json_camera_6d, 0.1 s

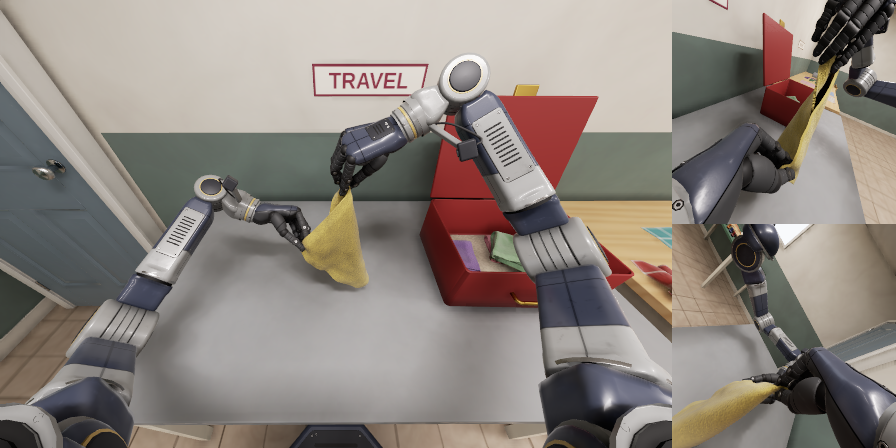R 20 -73 437, -36 55 75, -87 9 -48, 0, tips 16 44 124, 23 54 127, 2 47 124, -13 47 122, -28 49 109. L -77 48 536, 54 84 -7, -76 46 -45, 0, tips 16 -39 125, 21 -53 126, 5 -49 127, -13 -47 122, -27 -49 109. Base. Head 0 42. Camera 1408, 0 -74 -67
{"right": {"position": [0.020, -0.073, 0.437], "rotation": [0.332, 0.830, -0.449, -0.871, 0.087, -0.483], "gripper": 0.000, "thumb": [0.016, 0.044, 0.124], "index": [0.023, 0.054, 0.127], "middle": [0.002, 0.047, 0.124], "ring": [-0.013, 0.047, 0.122], "little": [-0.028, 0.049, 0.109]}, "left": {"position": [-0.077, 0.048, 0.536], "rotation": [0.348, -0.296, -0.890, -0.765, 0.459, -0.452], "gripper": 0.000, "thumb": [0.016, -0.039, 0.125], "index": [0.021, -0.053, 0.126], "middle": [0.005, -0.049, 0.127], "ring": [-0.013, -0.047, 0.122], "little": [-0.027, -0.049, 0.109]}, "base": [0.000, 0.000, 0.000], "head": [0.001, 0.733]}

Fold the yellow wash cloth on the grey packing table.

{"right": {"position": [0.026, -0.073, 0.439], "rotation": [0.228, 0.840, -0.492, -0.912, 0.007, -0.409], "gripper": 0.000, "thumb": [0.020, 0.078, 0.106], "index": [0.018, 0.029, 0.115], "middle": [0.004, 0.040, 0.120], "ring": [-0.013, 0.047, 0.122], "little": [-0.028, 0.049, 0.109]}, "left": {"position": [-0.080, 0.043, 0.533], "rotation": [0.389, -0.250, -0.887, -0.737, 0.493, -0.462], "gripper": 0.000, "thumb": [0.020, -0.078, 0.105], "index": [0.019, -0.031, 0.116], "middle": [0.005, -0.037, 0.120], "ring": [-0.013, -0.047, 0.122], "little": [-0.027, -0.049, 0.109]}, "base": [0.000, 0.000, 0.000], "head": [0.002, 0.733]}
